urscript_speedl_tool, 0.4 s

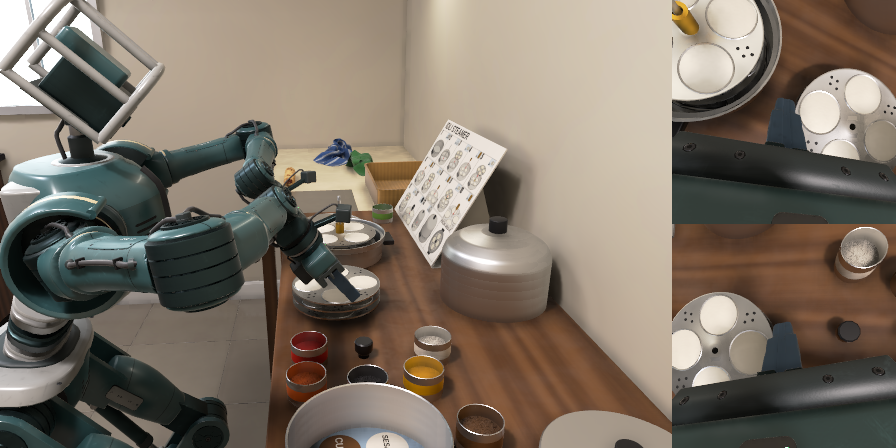R 19 422 824, 59 79 17, 28 0 -96, 0. L -38 421 1022, 59 79 17, 28 0 -96, 0. Base. Camera 1315, -1 34 94, 100 2 0

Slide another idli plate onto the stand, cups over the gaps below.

speedl(in_tool([-0.006, -0.004, 0.008, 0.00, 0.00, 0.00]), a=5) # right
rq_move(255) # right
speedl(in_tool([-0.007, 0.002, 0.007, 0.00, 0.00, 0.00]), a=5) # left
rq_move(255) # left
set_base([0.000, 0.000, 0.000])
